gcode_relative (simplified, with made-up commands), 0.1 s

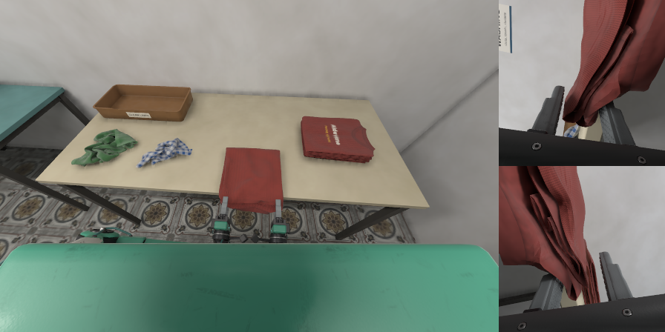R 396 -118 816, 99 -7 10, -10 2 100, 40. L 409 100 814, 99 -6 9, 9 1 -100, 40. Base. Head 0 55. Camera 125 0 1485, 57 0 -82, 0 -100 0

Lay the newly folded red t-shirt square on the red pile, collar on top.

T1 G91 G1 X0.4 Y0.0 Z-3.9 A0.0 B0.0 C0.0 S0.0
T2 G91 G1 X-0.1 Y0.0 Z-3.4 A0.0 B0.0 C0.0 S0.1
